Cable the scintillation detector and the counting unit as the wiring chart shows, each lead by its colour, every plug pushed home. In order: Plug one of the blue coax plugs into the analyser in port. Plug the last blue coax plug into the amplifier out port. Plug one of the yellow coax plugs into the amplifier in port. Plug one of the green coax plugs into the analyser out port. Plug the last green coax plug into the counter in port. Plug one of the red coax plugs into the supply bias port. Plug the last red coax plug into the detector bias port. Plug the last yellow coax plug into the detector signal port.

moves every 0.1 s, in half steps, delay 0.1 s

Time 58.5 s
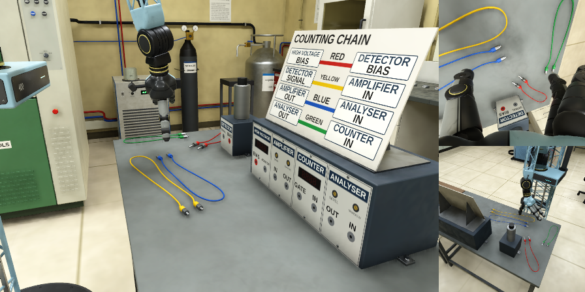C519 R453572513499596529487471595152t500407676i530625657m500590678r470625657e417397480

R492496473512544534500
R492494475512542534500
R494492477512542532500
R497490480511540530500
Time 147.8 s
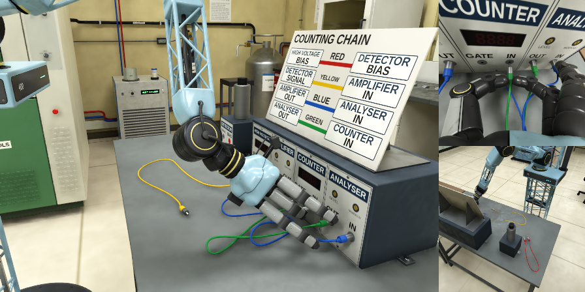C519 R545593401579561507520485403005t500482659i530594676m500510661r470595676e466451449

R507500503
R507500503
R505500503
R504500501
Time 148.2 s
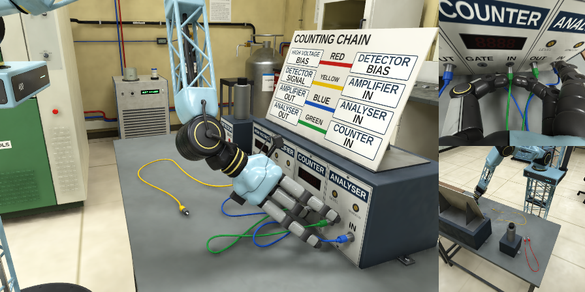C519 R546593401579561507520486403005t500482659i530594676m500510661r470595676e466451450

R504500501
hold
hold
hold
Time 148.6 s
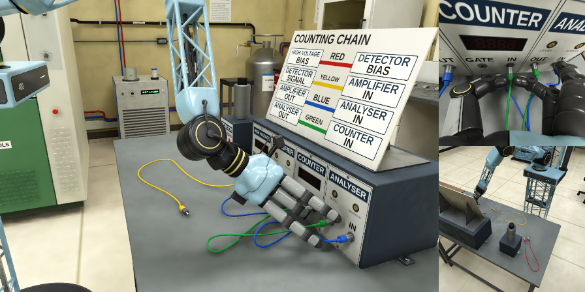C519 R547593402579561507520486403005t500482659i530594676m500510661r470595676e466451450

R502498501
R504498501
hold
R504500501
